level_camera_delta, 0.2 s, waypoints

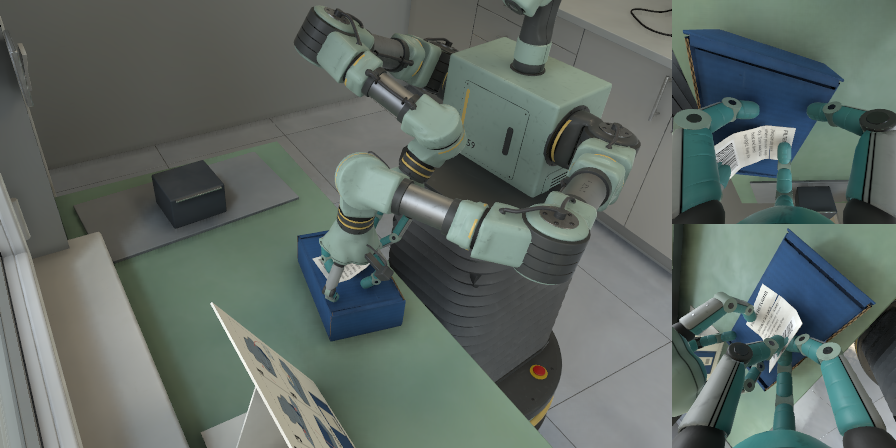R 84 733 856, -48 85 -23, 76 53 38, 0, tips 0 -7 147, 6 4 145, -6 4 146. L 42 766 777, -8 99 8, -44 3 -90, 59, tips 0 36 138, 34 -19 139, -33 -18 139. Base. Camera 839, 2 63 78, 100 -4 0

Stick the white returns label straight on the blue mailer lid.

R497493499500500500501t500515491i490490492m511488491 L501504500501500499502t500502501i501499500m500500500 B500500500
